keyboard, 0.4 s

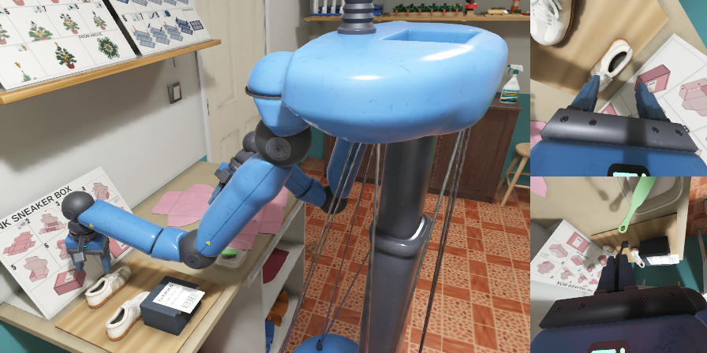R -174 589 975, -59 78 -23, 67 30 -68, 9. L -507 687 811, -13 98 14, -99 -12 -5, 63. Base. Camera 807, -1 46 89, 100 3 0

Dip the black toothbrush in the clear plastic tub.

R> d63 f32 s6 i11 q16 l4 x9 L> a9 f16 s15 i6 e25 l7 z5
